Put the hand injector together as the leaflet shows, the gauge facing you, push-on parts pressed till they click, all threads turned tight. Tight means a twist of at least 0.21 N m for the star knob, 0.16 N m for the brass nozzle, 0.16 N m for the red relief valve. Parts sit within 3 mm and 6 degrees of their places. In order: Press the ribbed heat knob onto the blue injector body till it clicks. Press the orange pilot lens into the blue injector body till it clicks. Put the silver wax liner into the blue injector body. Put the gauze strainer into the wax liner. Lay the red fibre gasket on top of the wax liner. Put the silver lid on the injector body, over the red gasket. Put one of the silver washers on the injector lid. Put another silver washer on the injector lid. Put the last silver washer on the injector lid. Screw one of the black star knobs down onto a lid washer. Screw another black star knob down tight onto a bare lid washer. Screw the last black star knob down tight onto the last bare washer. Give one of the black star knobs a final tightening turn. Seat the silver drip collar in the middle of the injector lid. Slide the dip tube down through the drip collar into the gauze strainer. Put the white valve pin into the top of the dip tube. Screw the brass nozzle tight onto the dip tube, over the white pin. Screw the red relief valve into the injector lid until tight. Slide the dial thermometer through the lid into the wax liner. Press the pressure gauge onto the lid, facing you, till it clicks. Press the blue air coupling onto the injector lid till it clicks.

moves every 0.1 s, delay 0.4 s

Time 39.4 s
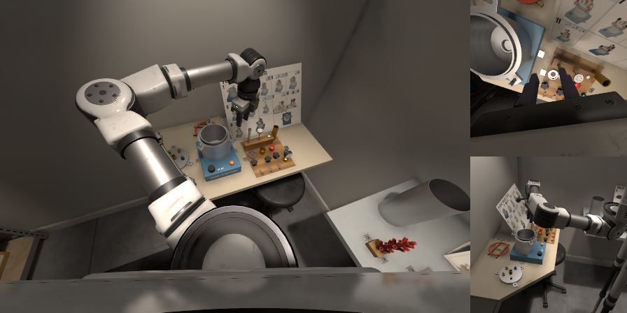C555 R518615374494600504559500581038e448551315 E499555

R549516518499500497500
R545516517499500497500
R537517514499500498500
R527517509
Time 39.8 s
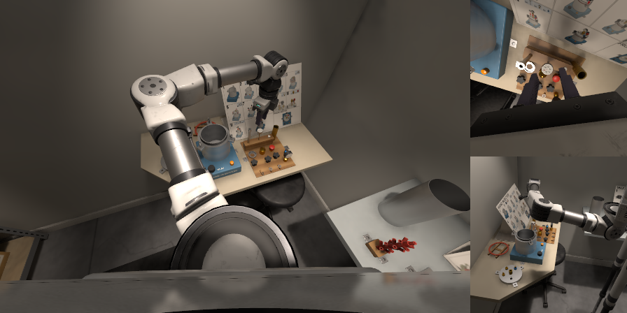C555 R538621382497600501559501581038e465557327 E499555

R515513506500500499500
R506507503
hold
hold
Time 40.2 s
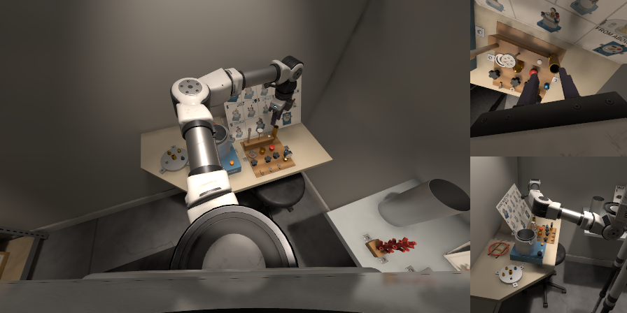C555 R551627387499600500559501581038e479562334 E499555

hold
R498510499
R498521499
R498526499
R500521500
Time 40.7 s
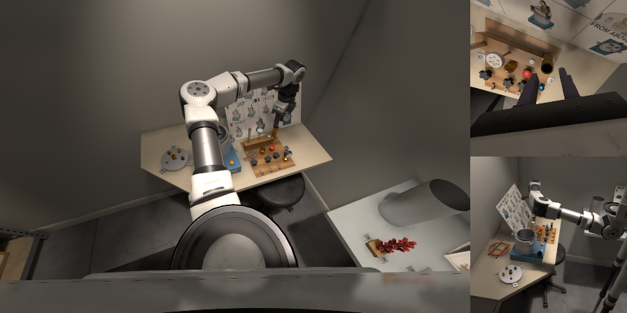C555 R553629388500600500559500581038e480563334 E499555

R500512500
hold
hold
hold
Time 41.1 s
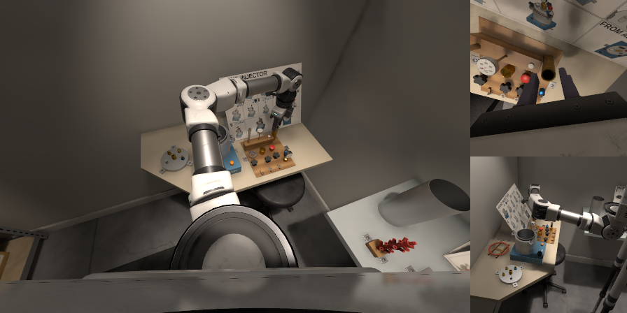C555 R552638387500600500559500581038e480568335 E499555

R500500500500500500462
hold
hold
hold
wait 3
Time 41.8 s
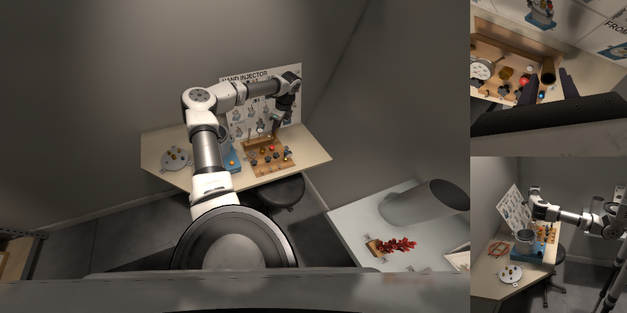C555 R552639387500600500559500581029e480568335 E499555

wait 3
R500483500
R499465500
R496452499
R492451497
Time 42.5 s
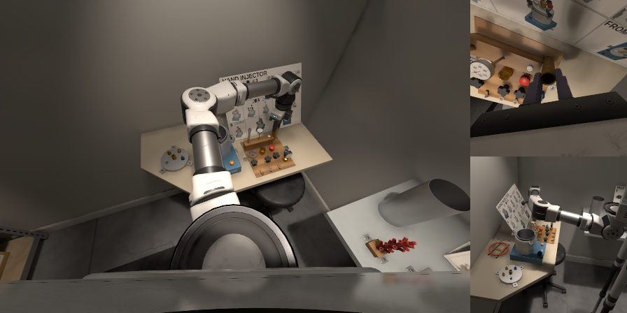C555 R552639387500600500559500581024e480568335 E499555

R485453494
R476457491
R465463487
R458469485
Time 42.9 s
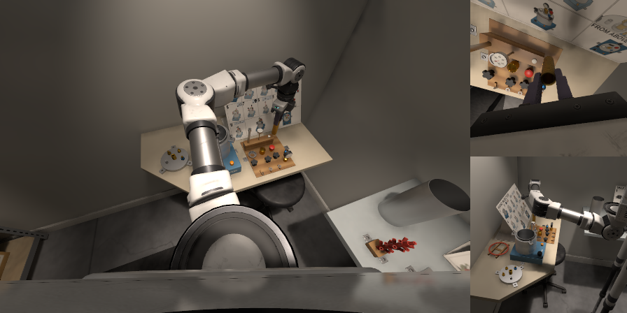C555 R550620387500600500559500581024e478560333 E499555

R453475482
R449480481
R447483481
R447485481
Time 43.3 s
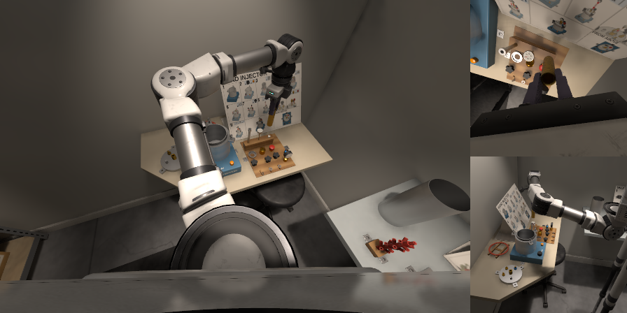C555 R538607382500600501559500581024e467551327 E499555

R448486480
R447486480
R447488480
R448492481
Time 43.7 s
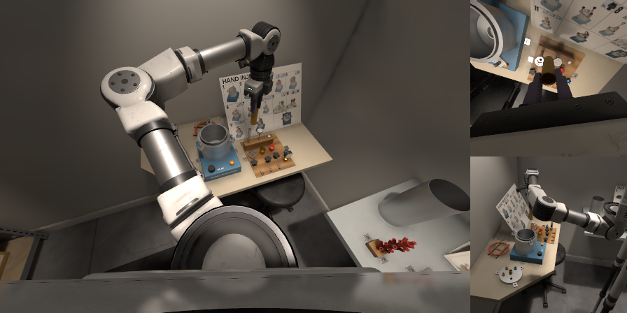C555 R518599374500600500559500581024e450548315 E499555

R453500483
R459508485
R469517489
R477525492
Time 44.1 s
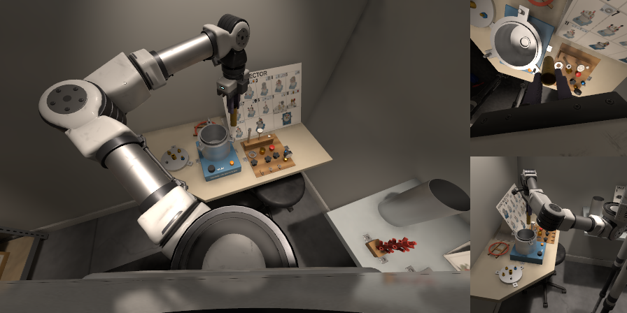C555 R494594365500600500559500581024e436547300 E499555

R486535495
R493541497
R498539499
R499531500
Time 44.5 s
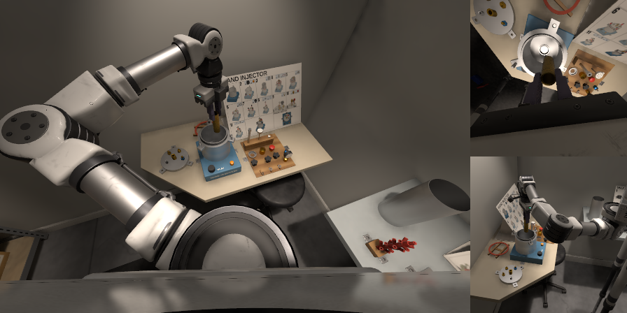C555 R482602360500600500559500581024e428551290 E499555

R500517500
hold
R500500500
hold
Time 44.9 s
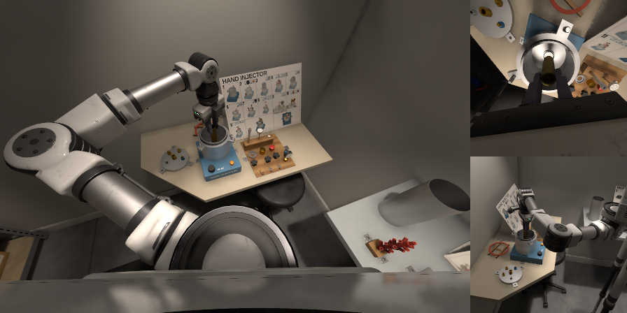C555 R481615360500600500559500581024e425558289 E499555

hold
R500501500
R500502500
R501504500500501499500
R500505500
R500506500
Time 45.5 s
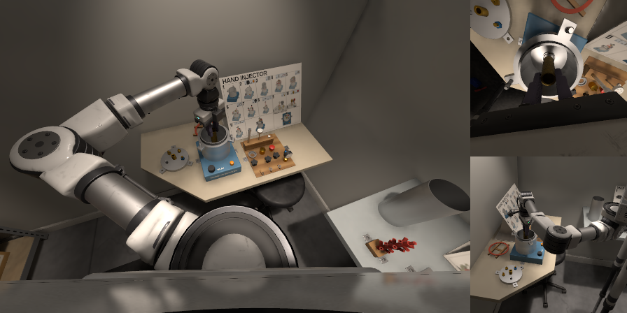C555 R481617360500600500559500581024e425559289 E499555

R500506500
R501506500
R500506500
R500506500
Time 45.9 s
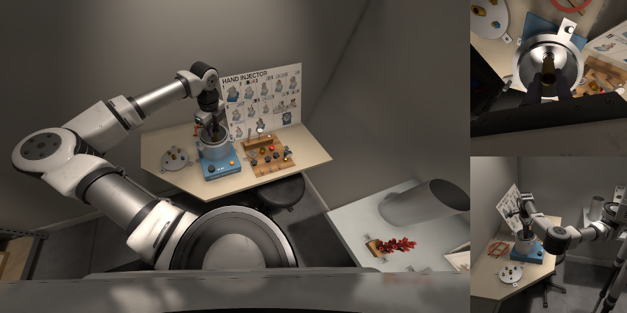C555 R481619360501600500559500581024e425560289 E499555

R500506500
R500506500
R500506500
R500506500
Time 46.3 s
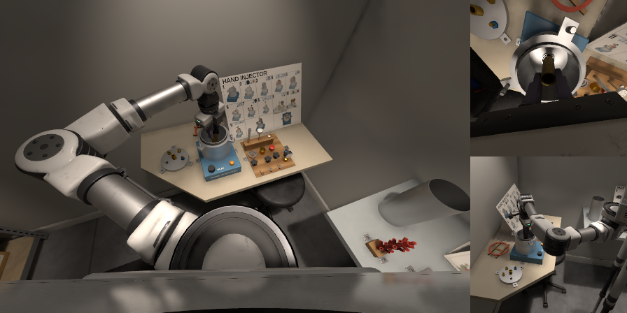C555 R481622360501600500559500581024e425562289 E499555

R500506500
R500505500
hold
R500500500
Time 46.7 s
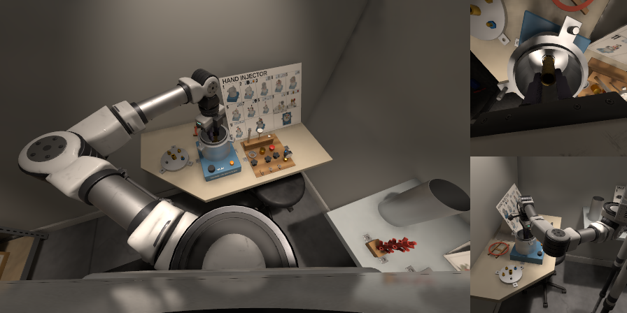C555 R481624360501600500559500581024e424563289 E499555

hold
hold
hold
hold
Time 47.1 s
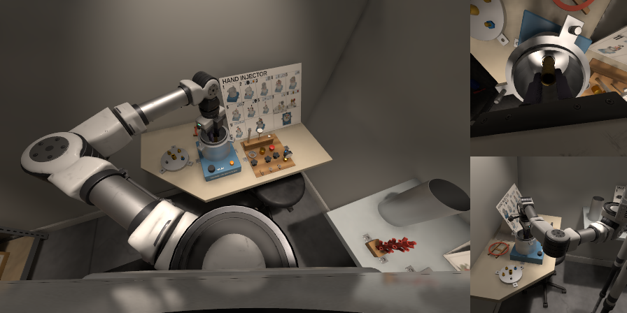C555 R481625360501600500559500581024e424563289 E499555

hold
R500500500500500500538
hold
hold
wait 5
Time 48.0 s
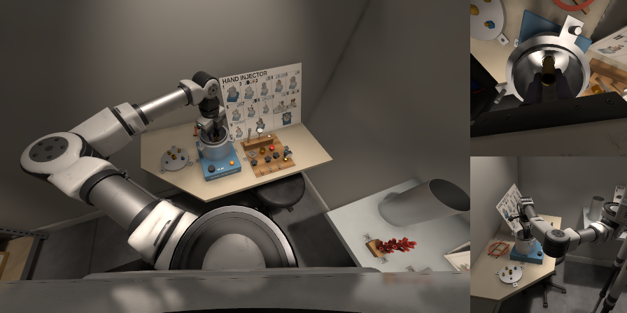C555 R481625360501600500559500581039e424563289 E499555

R500494500
R499480501
R498469503500499500500
R497467507
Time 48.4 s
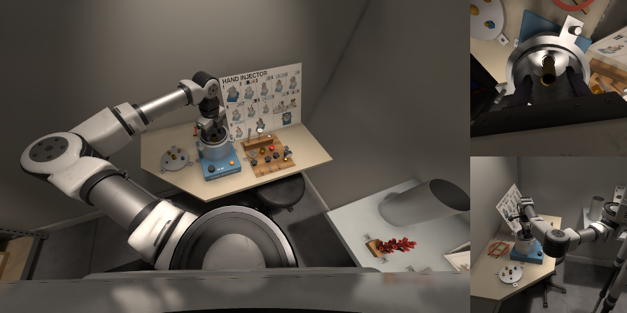C555 R481625360501600500559500581062e424563289 E499555

R495473513500498500500
R491480522500496500500
R488489530500495500500
R484497539500494501500
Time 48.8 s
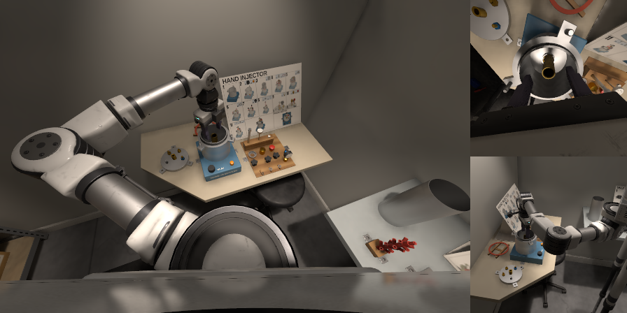C555 R480613362501600500559499581062e425558289 E499555

R481505546500493501500
R480512549500493500500
R480519548500493500500
R482527544500494501500
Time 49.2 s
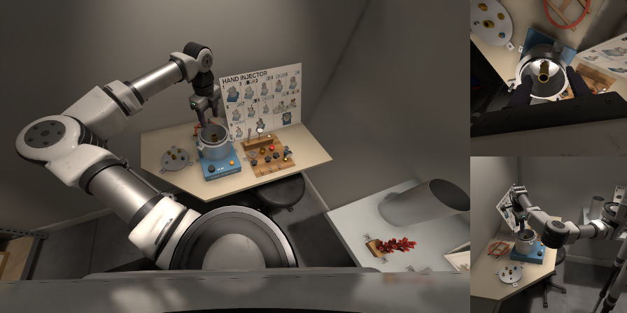C555 R474610375500600500552500585062e429556295 E499555

R484533538501494501500
R488539530501496500500
R491544521501497500500
R495548512
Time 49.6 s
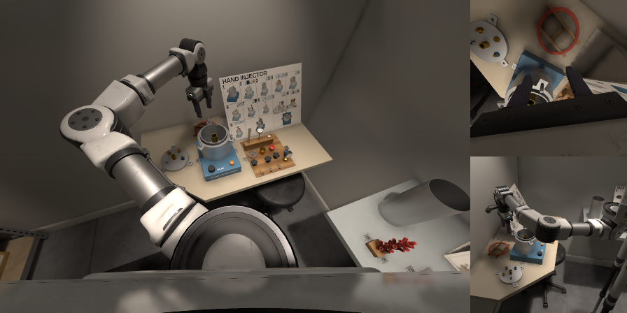C555 R467616391500600499545501589062e437561307 E499555

R498546506501499501500
R499539502
R501527500
R500515500
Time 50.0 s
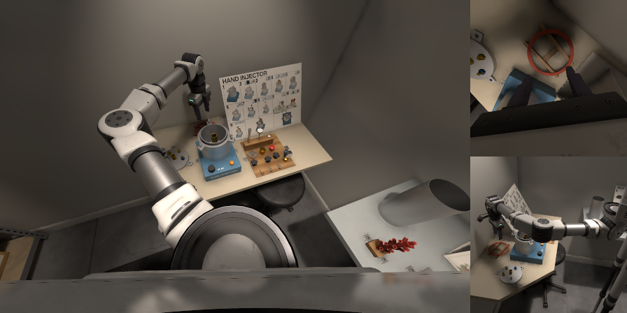C555 R463635400500600499541501591062e442570313 E499555

R500504500
hold
hold
R501510500500500500516
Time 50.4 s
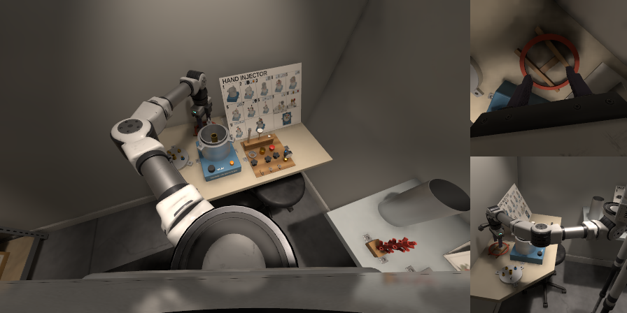C555 R463645401499600500541500591062e442576314 E499555

R501520501
R501524501
R500519501
R500511500
hold
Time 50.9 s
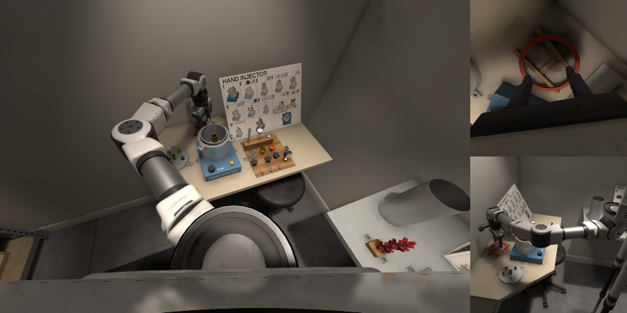C555 R463647401500600500541500591064e442578314 E499555

hold
hold
R500500500500500499514
hold
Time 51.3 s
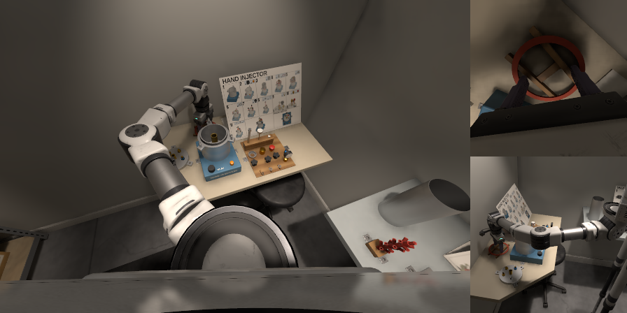C555 R464654401499600500541500591078e443580315 E499555

hold
hold
hold
hold
hold
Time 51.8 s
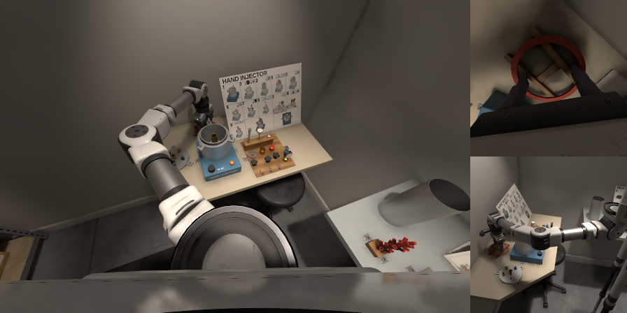C555 R464654401500600500541500591085e443581314 E499555

hold
R500482500
R500463500
R499447500
R500444499
R500441500
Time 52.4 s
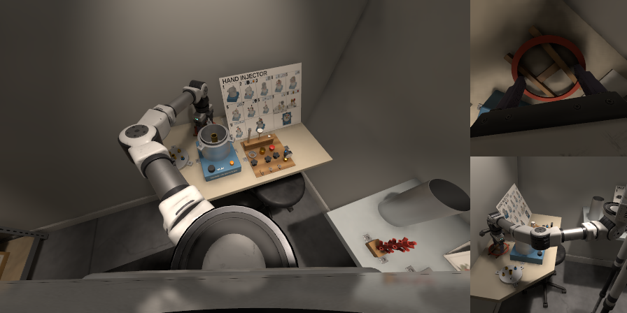C555 R464654401500600500541500591089e443580314 E499555

R501442499
R502446495
R504453490500500501500
R507463482
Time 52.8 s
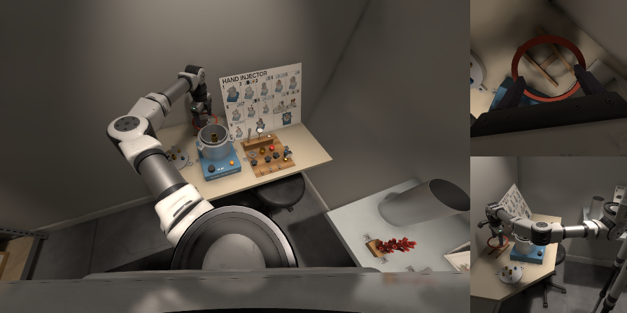C555 R464630401500600500541500591089e442568313 E499555

R510472475
R514483464
R517491456
R520501449
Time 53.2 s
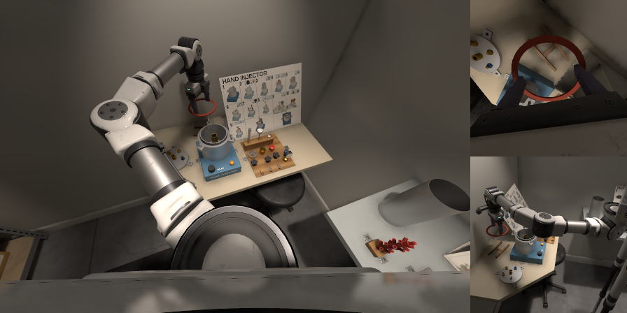C555 R465612398500600500541500591089e441558310 E499555

R521507447
R520512449
R519513454
R515516465
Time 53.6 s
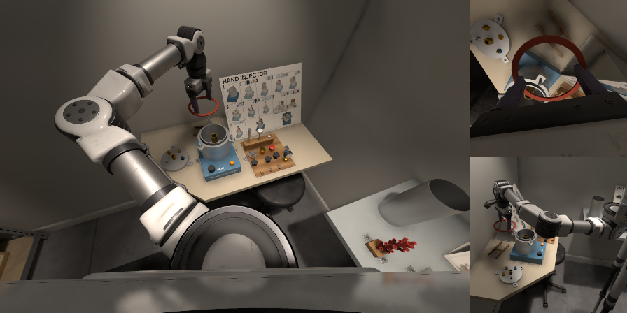C555 R471606383500600501541500591089e433554300 E499555

R510516477
R505511489
R502505496
hold
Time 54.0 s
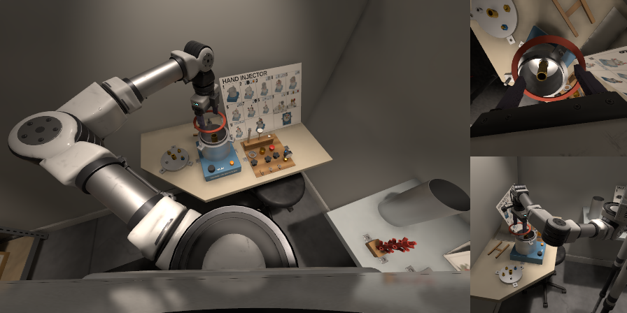C555 R480611363499600501541500591089e427554290 E499555

hold
R500500500
R500501500
R500503500
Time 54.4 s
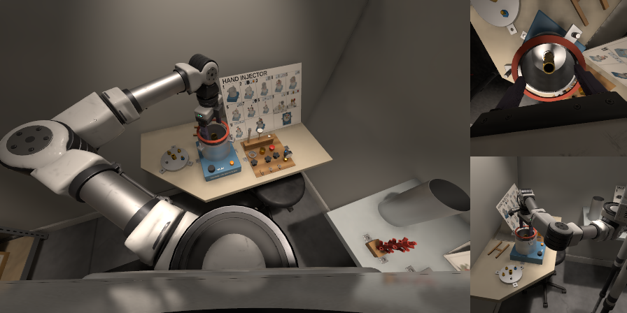C555 R481614360500600500540500591089e426555288 E499555

R500505500
R500505500
R500505500
R500506500
R500507500
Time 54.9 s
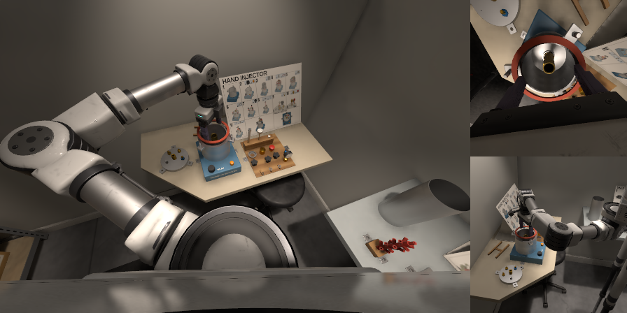C555 R481615360500600500540500591089e426556289 E499555

R500505500
hold
R500500500
hold
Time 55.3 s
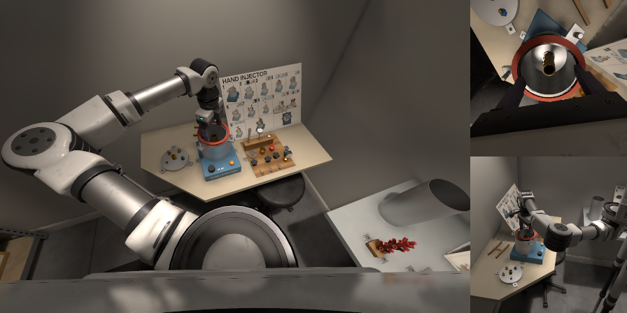C555 R481617360500600500541500591089e425557289 E499555

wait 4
R500500500500500500490
R500500500500500500490
R500500500500500500490
hold
R500500500500500500460
R500500500500500500460
R500500500500500500466
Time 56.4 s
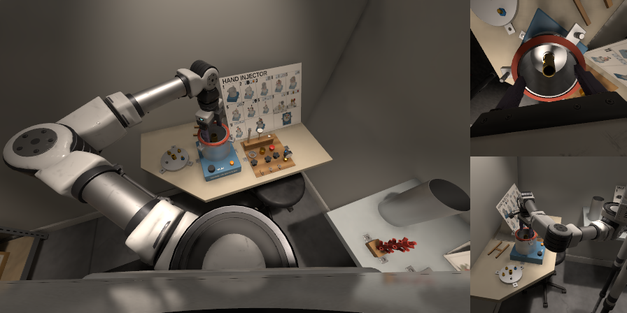C555 R481617360500600500540500591089e425557289 E499555

hold
hold
hold
R499496500
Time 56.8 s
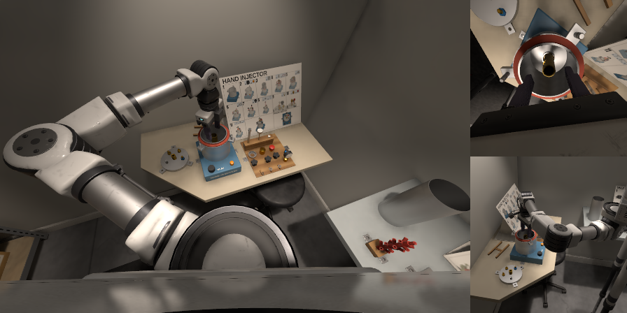C555 R481617360500600500540500591037e425557289 E499555

R497486500
R493478499
R487480498
R478488497
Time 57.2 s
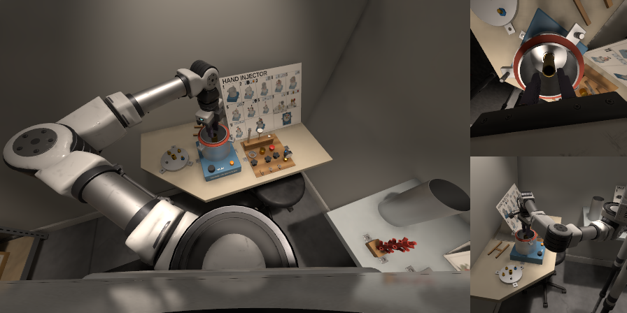C555 R481617360500600500541500591031e425557289 E499555

R468498496500501500500
R460506495
R454514494500501500500
R451520493499501500500
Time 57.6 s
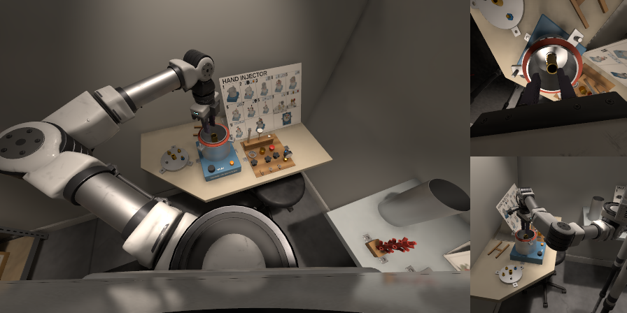C555 R476610359500600500540500591031e424554285 E499555

R450524493
R452528494500501500500
R455531495
R459535495500501501500
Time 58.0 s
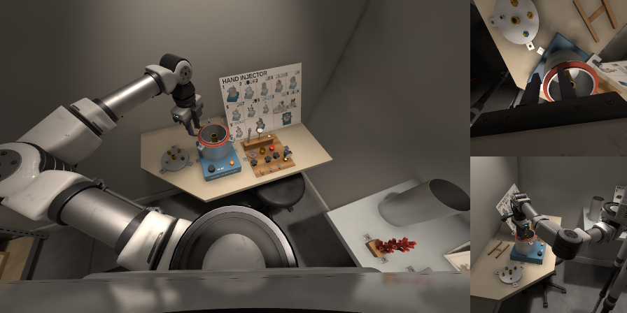C555 R456616356500600500542500591031e419558275 E499555

R466538495
R475538496
R485534498
R493525500
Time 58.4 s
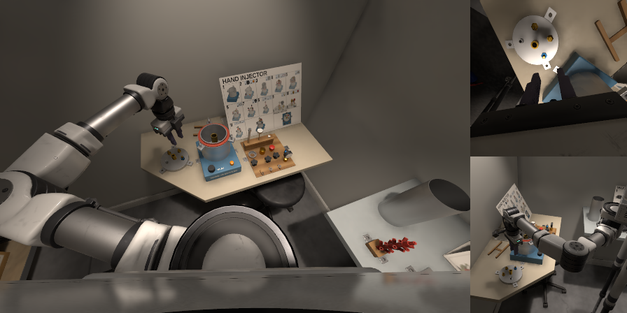C555 R440627354500600500543500590031e416565267 E499555

R498513500
hold
hold
hold
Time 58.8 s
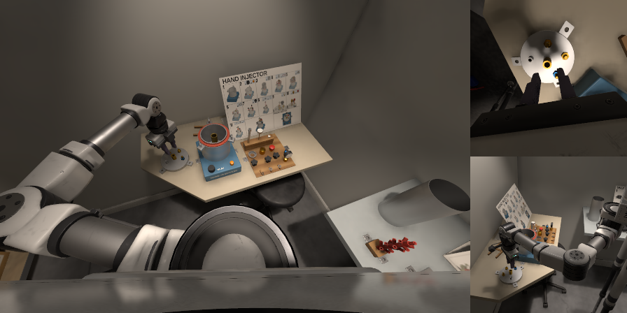C555 R432641353500600500543500590031e415572265 E499555

R499508500
R498516500
R498521500500500499500
R498520501
R499518500
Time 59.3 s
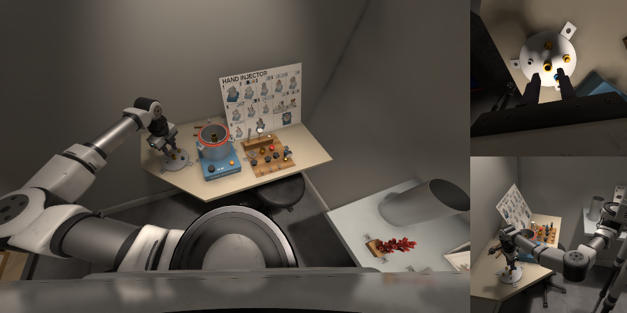C555 R432642352499600500543501590031e415573265 E499555

R500515500
R500509500
hold
hold
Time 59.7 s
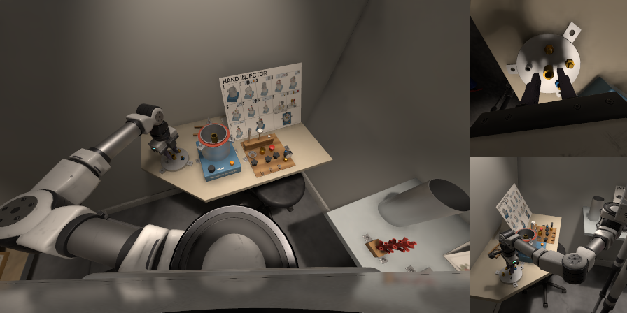C555 R431650352500600500543500590031e415577265 E499555

hold
R500500500500500500469
hold
hold
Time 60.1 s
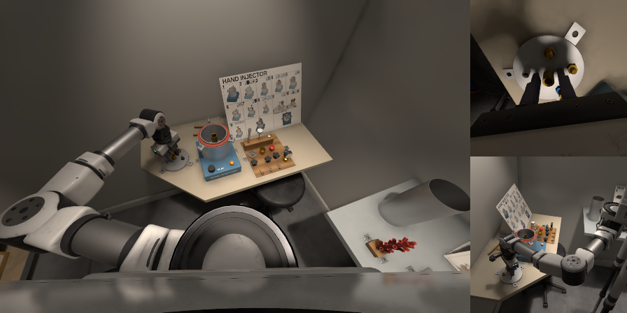C555 R431653352500600500544500590031e415578265 E499555

hold
hold
hold
hold
hold
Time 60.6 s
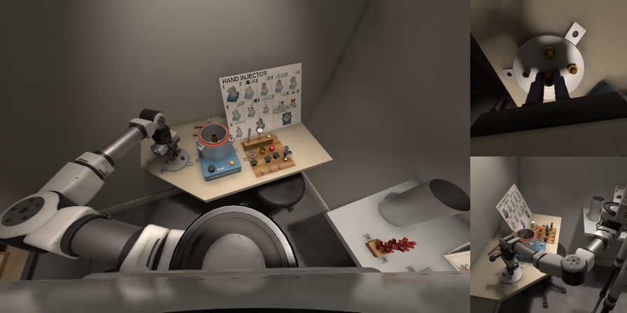C555 R431653352500600500544500590018e415578265 E499555

R500482500
R500464500
R500446500
R501440500
R500438500
R501440500e503473500
R506446501
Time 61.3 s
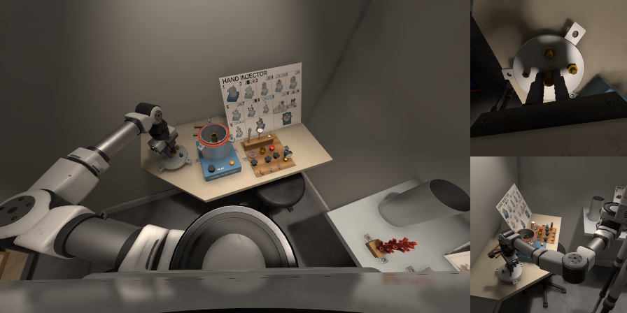C555 R431638352500600500543500590018e415572264 E499555

R514453502
R523462503
R533470504
R543479506
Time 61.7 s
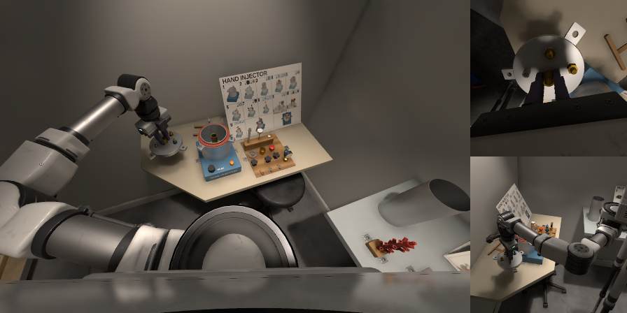C555 R432618352500600500543500590018e416561264 E499555

R551486507
R556493507
R558497507500500500500
R556500507
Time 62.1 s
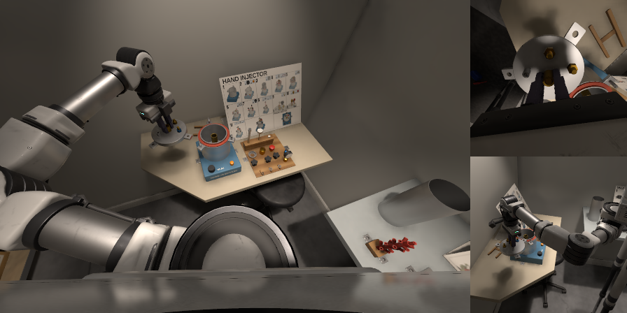C555 R447605355500600500543500590018e419554268 E499555

R552502507
R542504505501500500500
R530505503
R516504501
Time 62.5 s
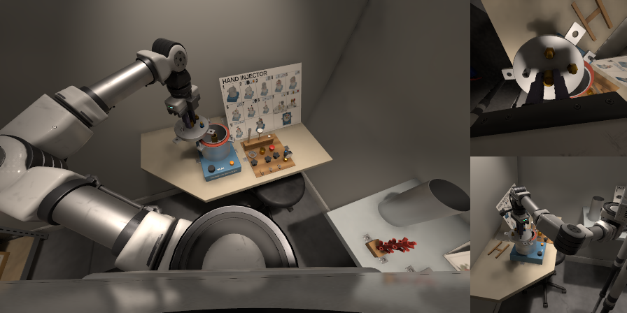C555 R470604358500600500543500590018e423551280 E499555

hold
hold
hold
hold
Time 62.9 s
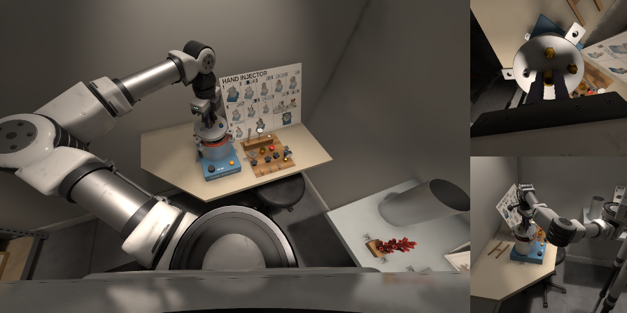C555 R481606359500600500543500590018e426550287 E499555

R500499501
R499501501
R499503501
R500505500
R500505499
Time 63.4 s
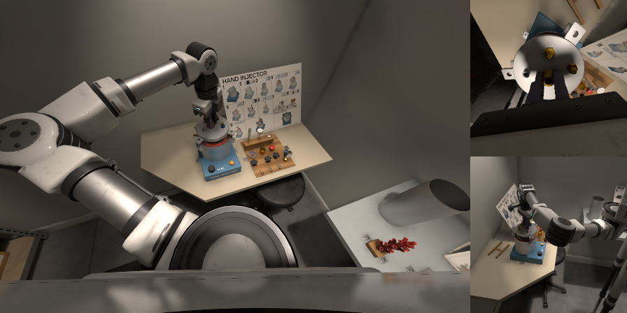C555 R481606360500600500543500590018e426550287 E499555

R500504499
R500504500
R501505500
R500505500
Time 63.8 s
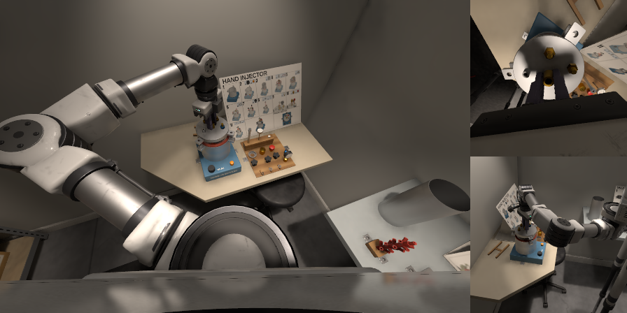C555 R481609360500600500543500590018e426551287 E499555

R500504500
R500504500
R500505500
R500506500500500500500
